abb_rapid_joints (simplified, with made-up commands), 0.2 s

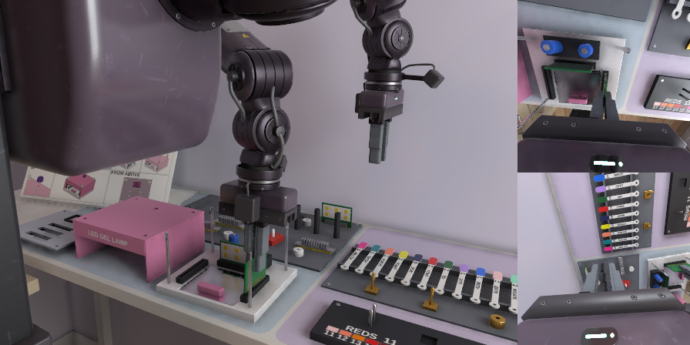R joints 110 26 -119 83 -73 20 55, 555 -159 189, 0 0 -100, -100 0 0, 18. L joints 99 -7 -120 107 -56 4 28, 284 -68 58, -8 -1 -100, 11 -99 0, 3. Torso joints 740. Base. Camera -236 -415 375, 81 53 -27, 55 -83 1
T_ROB_R: MoveAbsJ [110.2,25.8,-118.7,82.6,-72.8,20.2,55.2], v10, fine, tool0;
T_ROB_R: g_MoveTo 18.2;
T_ROB_L: MoveAbsJ [99.5,-7.0,-119.8,106.6,-55.6,4.2,27.6], v10, fine, tool0;
T_ROB_L: g_MoveTo 3.3;
Set_torso [740.1];
Set_base [0.0,0.0,0.0];

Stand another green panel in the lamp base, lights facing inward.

T_ROB_R: MoveAbsJ [110.1,25.7,-118.7,82.5,-72.8,20.3,55.1], v10, fine, tool0;
T_ROB_L: MoveAbsJ [99.5,-7.4,-120.1,106.9,-55.7,2.9,28.1], v10, fine, tool0;
T_ROB_L: g_MoveTo 0.3;
Set_base [-0.1,-0.1,0.0];
